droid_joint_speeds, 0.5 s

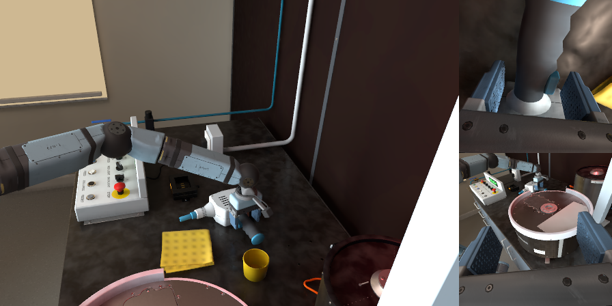R joints 55 19 -17 95 -68 80 -43, 607 -127 457, -13 99 -7, 99 14 9, 94. L joints 77 77 -103 48 -72 69 -65, 476 900 51, 3 -2 -100, -54 -84 0, 70. Torso joints 274. Camera 851 80 866, -40 75 -53, 87 49 3

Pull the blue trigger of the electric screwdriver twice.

[0.00, 0.00, 0.00, 0.00, 0.00, 0.00, 0.00, 0.00, -0.09, -0.05, 0.00, -0.06, 0.07, -0.06, -0.04, 0.25, 0.000]
